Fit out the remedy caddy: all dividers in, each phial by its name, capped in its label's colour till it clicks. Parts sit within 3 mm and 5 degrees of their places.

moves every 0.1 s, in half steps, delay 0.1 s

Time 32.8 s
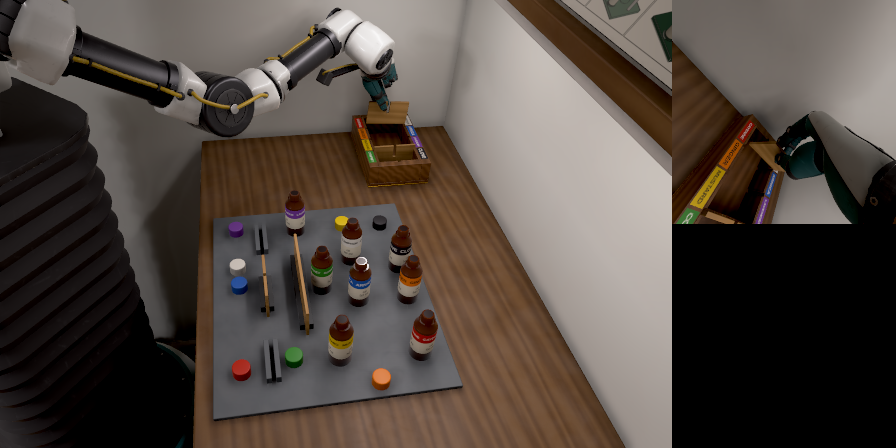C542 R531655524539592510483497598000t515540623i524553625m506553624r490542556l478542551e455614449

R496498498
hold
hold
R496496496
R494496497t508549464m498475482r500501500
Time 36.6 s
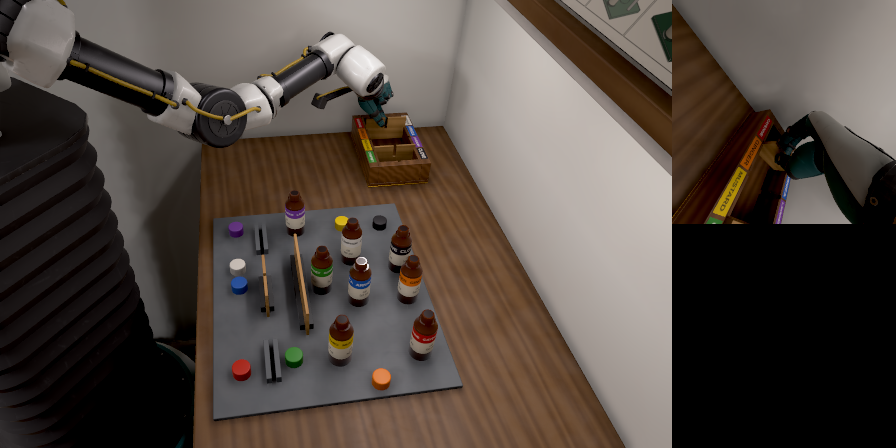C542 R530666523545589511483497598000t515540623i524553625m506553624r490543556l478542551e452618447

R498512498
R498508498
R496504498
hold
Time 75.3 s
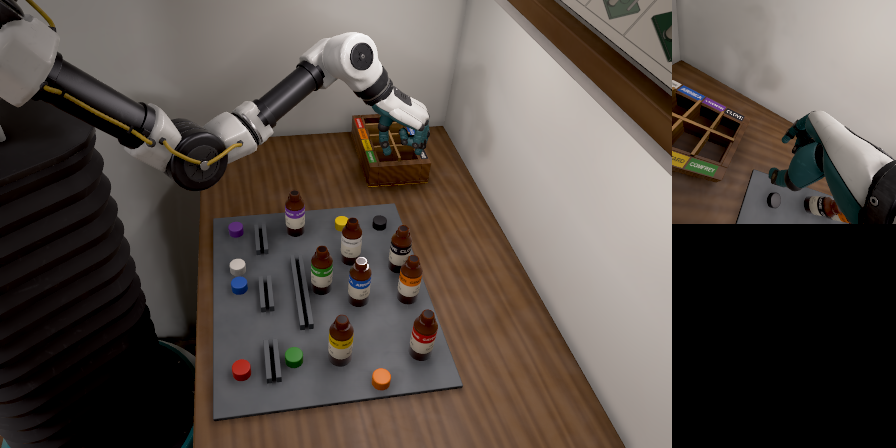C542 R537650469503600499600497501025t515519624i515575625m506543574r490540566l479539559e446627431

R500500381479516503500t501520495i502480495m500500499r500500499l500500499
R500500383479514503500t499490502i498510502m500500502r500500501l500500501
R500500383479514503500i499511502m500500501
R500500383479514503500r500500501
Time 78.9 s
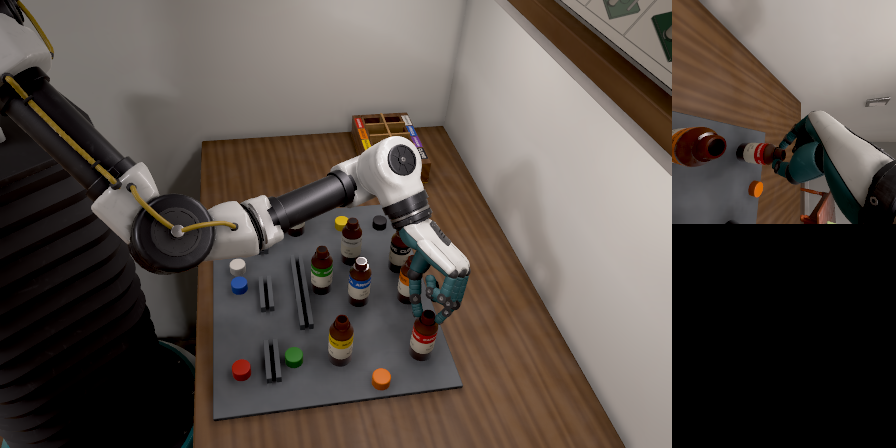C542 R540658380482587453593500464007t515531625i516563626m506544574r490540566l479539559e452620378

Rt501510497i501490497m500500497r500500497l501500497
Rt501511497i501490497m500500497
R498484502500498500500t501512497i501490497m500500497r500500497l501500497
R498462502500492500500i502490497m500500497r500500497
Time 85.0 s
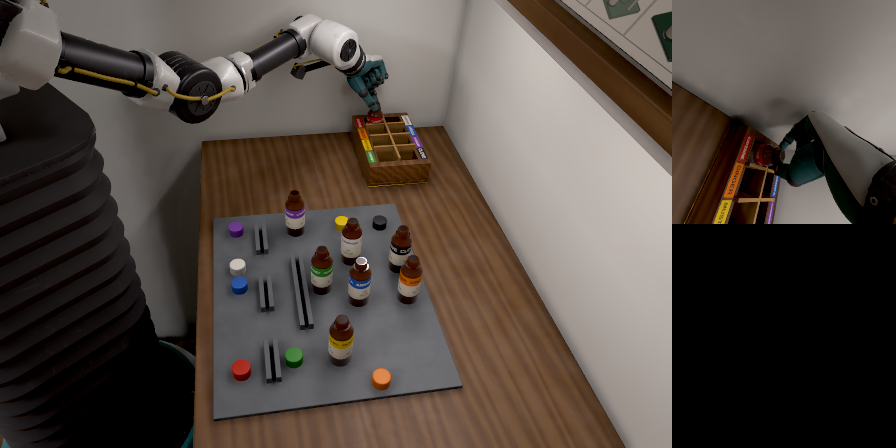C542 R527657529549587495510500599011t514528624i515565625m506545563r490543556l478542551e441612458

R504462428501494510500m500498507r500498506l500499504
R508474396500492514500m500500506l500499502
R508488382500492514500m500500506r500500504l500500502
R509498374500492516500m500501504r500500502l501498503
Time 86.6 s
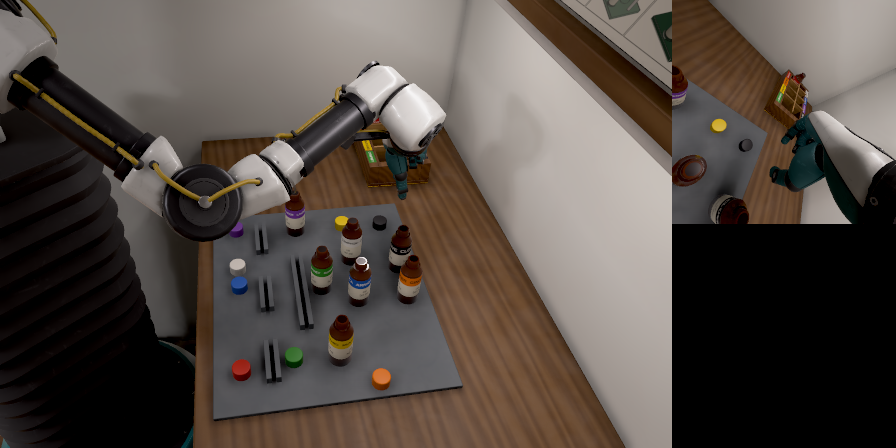C542 R534651444515599501492500600024t515519624i515574625m506544574r490540566l479539560e461613385

R509498380498494514500
R508498386498494516500
R506498398498494514500
R505498418499494510500
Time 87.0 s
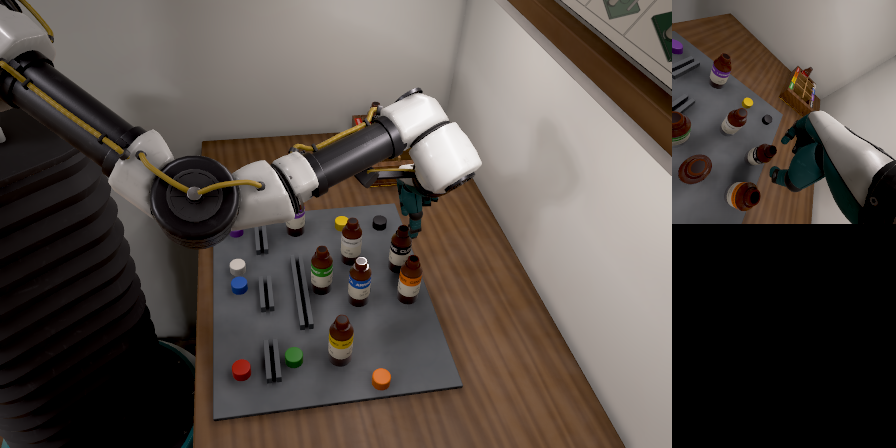C542 R536652420506600501487500599024t515519624i515574625m506544574r490540566l479539560e463603374

R502498444497496506500
R498498473
hold
hold
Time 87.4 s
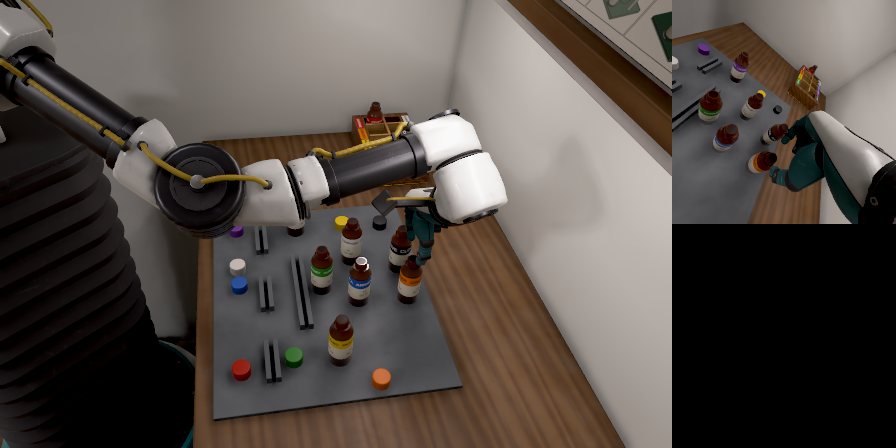C542 R537652407500600500484500599024t515519624i515574625m506544574r490540566l479539560e465599375

R496496501
hold
R496506499t500505500i499496500
R494520499500500502500
R494528499i500495500
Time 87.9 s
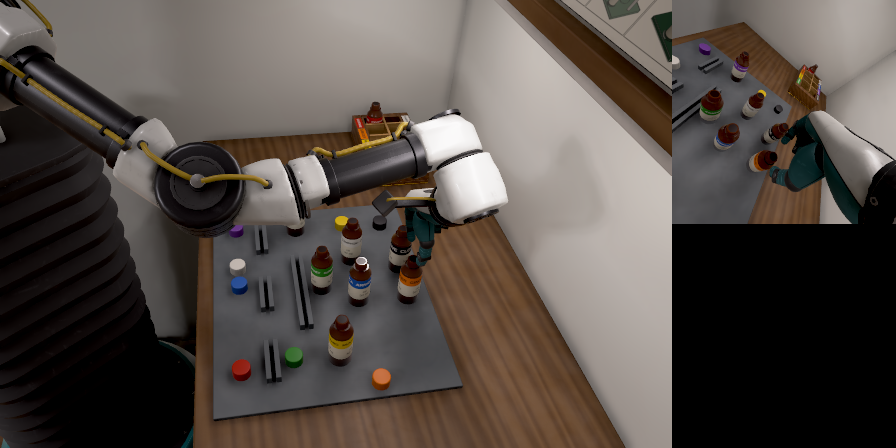C542 R537652407501600500484500599023t515521624i515573625m506544574r490540566l479539560e465599375

R496526501t500503500i500495500
R496518501t500503500i500495500
Rt500503500i500495500
Rt500503500i500495500
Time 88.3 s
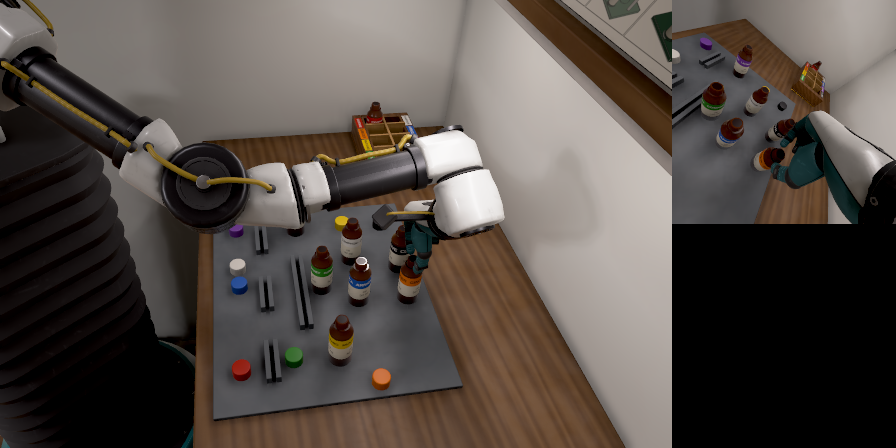C542 R537658407499600500484500599015t515526624i515567625m506544574r490540566l479539560e466601378

Rt500503500i501495500
Rt500504500i501495500
Rt500504500i501495500
Rt500499500i500498500
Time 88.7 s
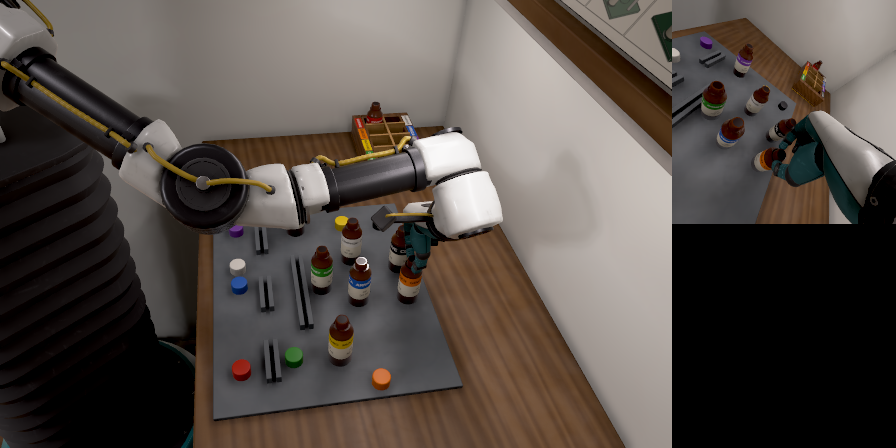C542 R537658407499600500484500599009t515529624i516562626m506544574r490540566l479539560e465601378

Rt500504499i500494498m500500499r500500499l500500499
Rt501510497i501490496m500500497r500500497l501500498
Rt501513496i502488495l501500497
Ri502489496m500500497r500500497
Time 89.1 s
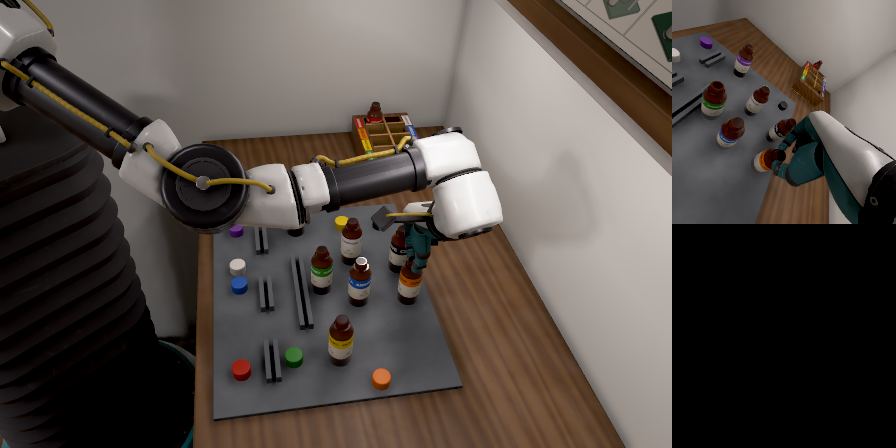C542 R537658407499600500484500599008t515529624i516560625m506544573r490540565l479539559e465601378

Rt501513497m500500497r500500497l501500497
Ri502488497m500500497r500500497
Rm500500497r500500497l500500498
R494494499i502487496m500500497r500500497l500500498
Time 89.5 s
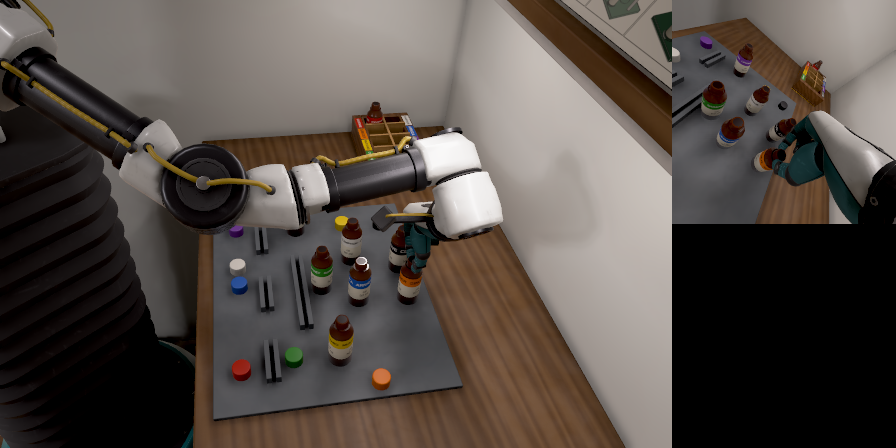C542 R537658407499600500484500599007t515530624i516560625m507544569r490540561l479539555e465601378

R494494499
Rm500500497r500501497l500501498
hold
hold
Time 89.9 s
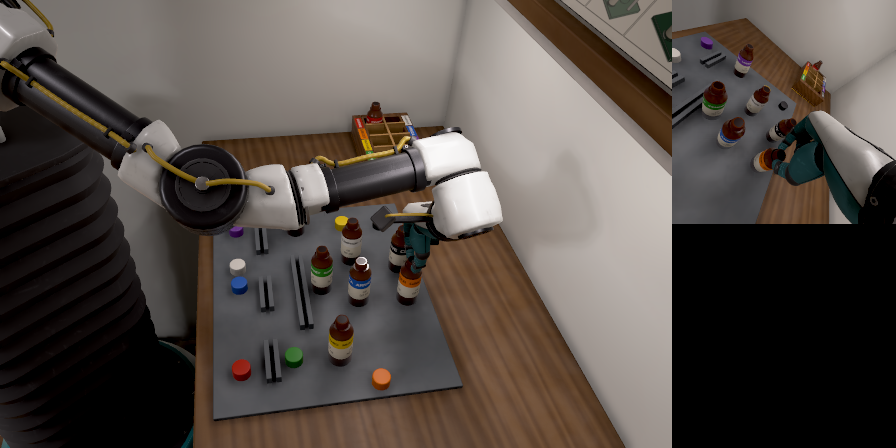C542 R537658407499600500484500599007t515530624i516560626m507544566r490540558l479539553e465601378

R496472501500502498500m500501498r500501499l500501499
R496446501500506498500
R496414501500512500500
R493398507500516500500r499502499l500501500
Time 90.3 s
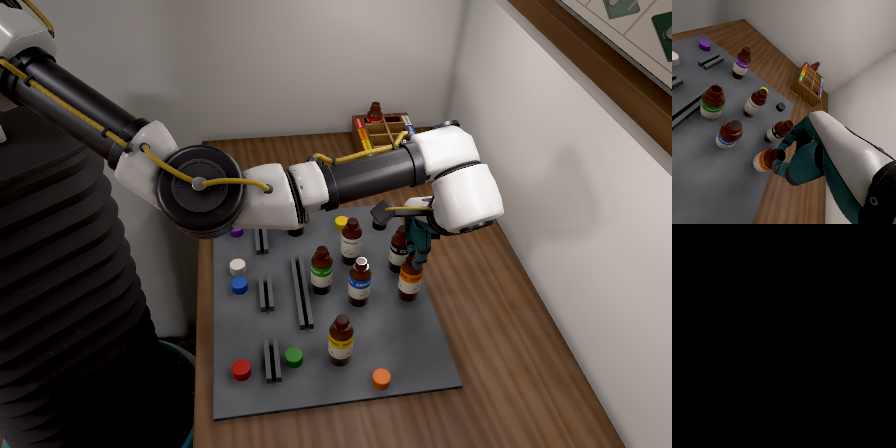C542 R537654407500600500486500599007t515530624i516560626m507545563r490542556l478540551e465600374

R492392529500518500500
R490398555500520500500
R490420585502520500500
R490444604502520500500
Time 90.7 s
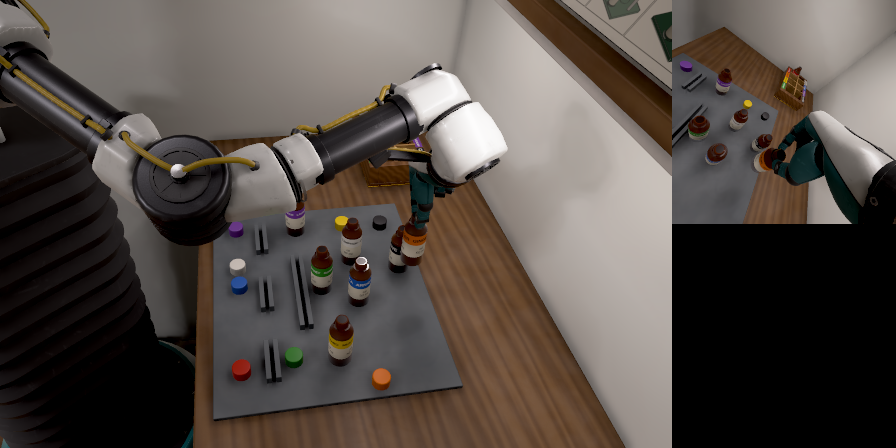C542 R536635412500600499497501600007t515530624i516560626m507545563r490543556l478541551e464591366

R490466616502520502500
R492478618500520502500
R489488622500520500500
R489496622500520498500
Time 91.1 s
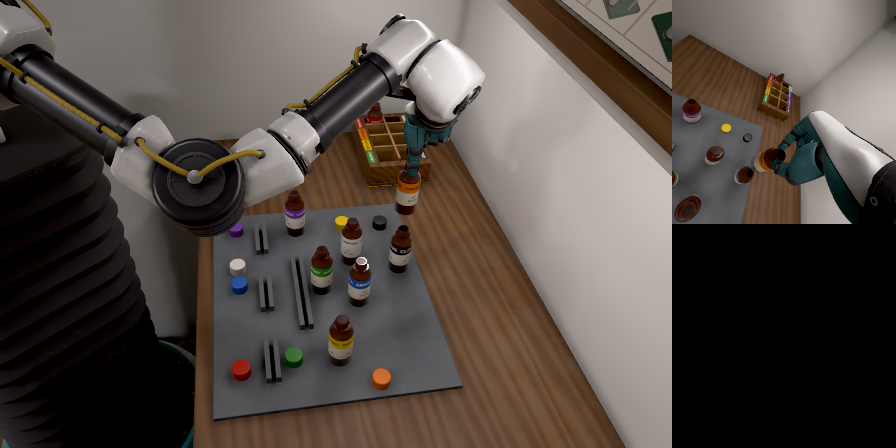C542 R535627433499600500511500599007t515530624i516560626m507545563r490543556l478541551e466598376

R487502619500520500500
R487504619500520500500
R488506617500520500500
R489508620500520498500
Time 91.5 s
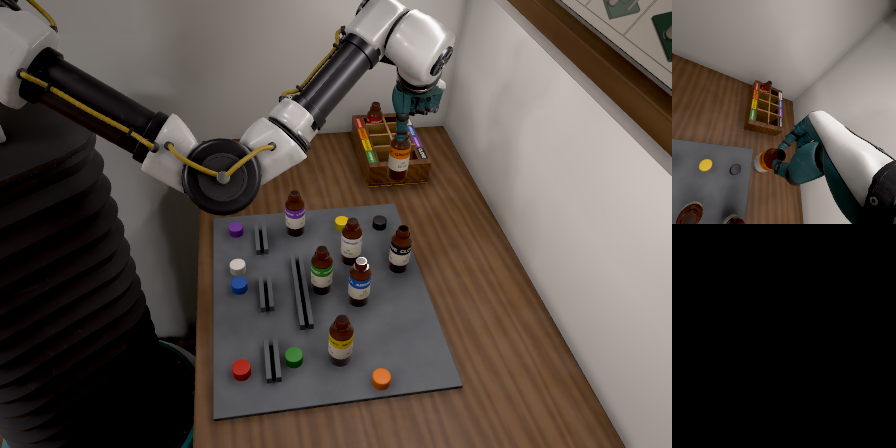C542 R533628457499600500524500597007t515530624i516560626m507545563r490543556l478541551e466610398

R489508620500520498500
R490508618500520498500
R488508617500522500500
R488508617500522500500
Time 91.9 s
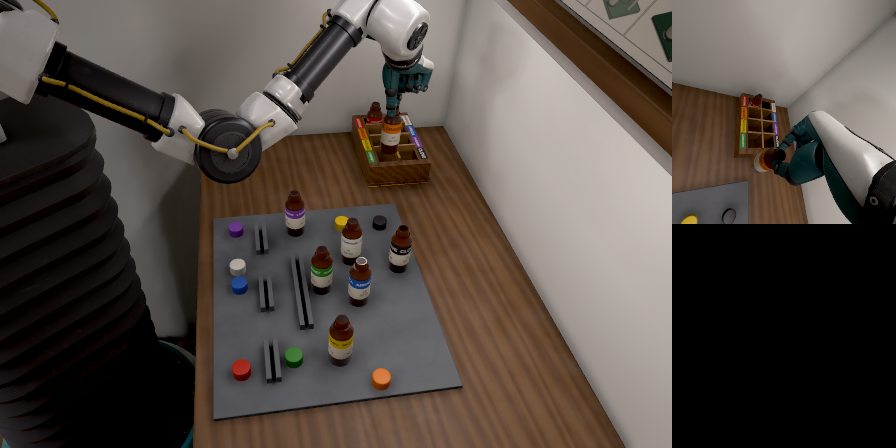C542 R532630480499600501537500593007t515530624i516560626m507545563r490543556l478541551e461614423

R487508619500520498500
R490512616500520498500
R489520606500518498500
R491530592500518498500
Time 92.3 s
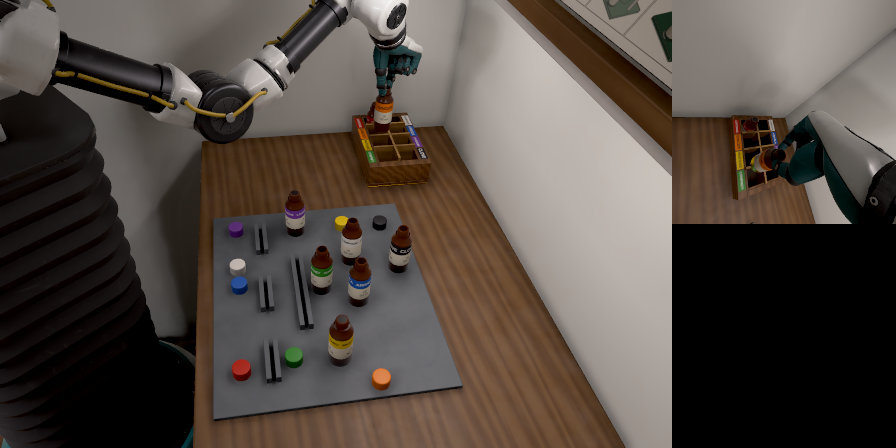C542 R530633503498600501550500587007t515530624i516560626m507545563r490543556l478541551e455610444

R494534560500514498500
R496532530500510498500
R499520506
R498508500
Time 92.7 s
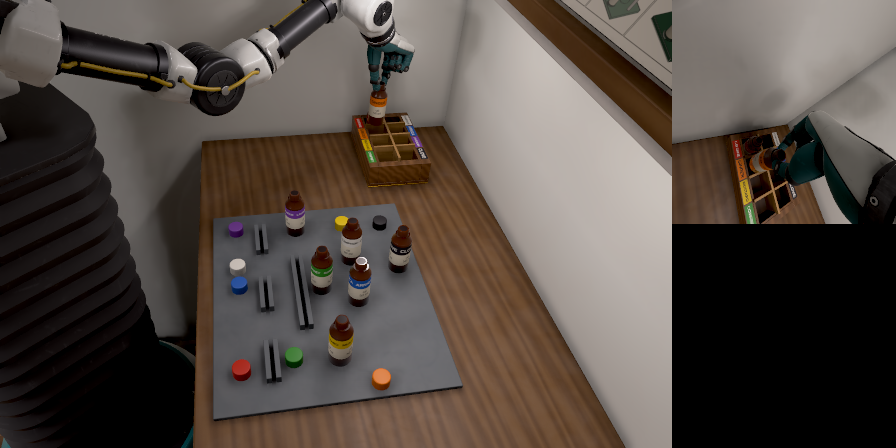C542 R529639517499600501558500582007t515530624i516560626m507545563r490543556l478541551e451606453

hold
hold
hold
hold
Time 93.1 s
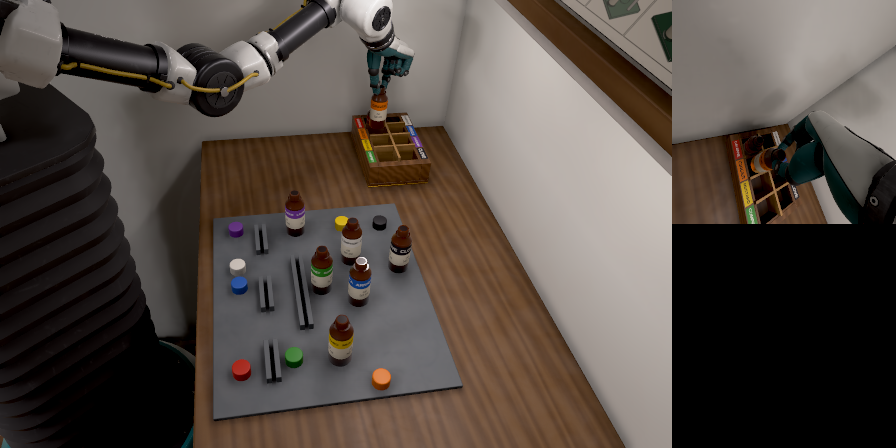C542 R529641517499600501559500581007t515530624i516560626m507545563r490543556l478541551e451606453

hold
R498496498
hold
hold
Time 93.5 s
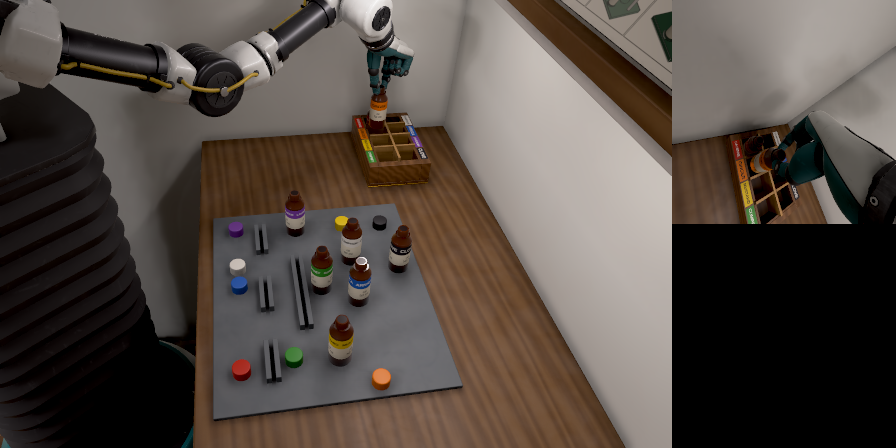C542 R529641517499600501558500581007t515530624i516560626m507545563r490543556l478541551e451606453

R496496499
hold
hold
R498504502
R500514502
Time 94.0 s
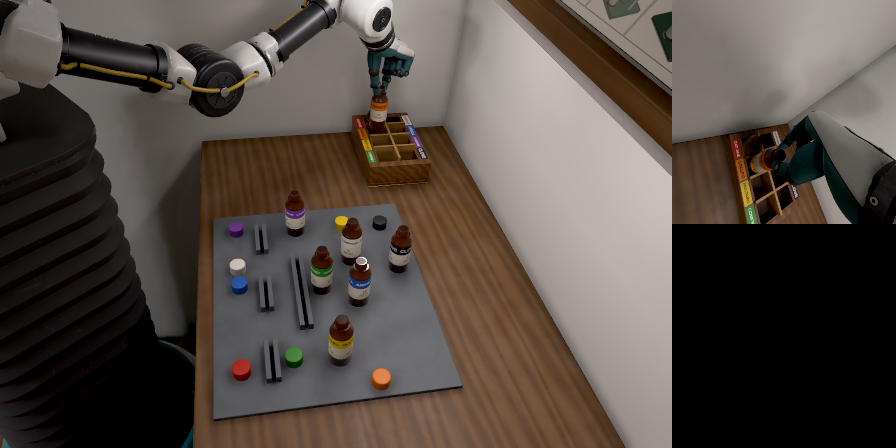C542 R529641517499600501559500581007t515530624i516560626m507545563r490543556l478541551e451606453

R500522502
R498526500
R496540499
R496552499
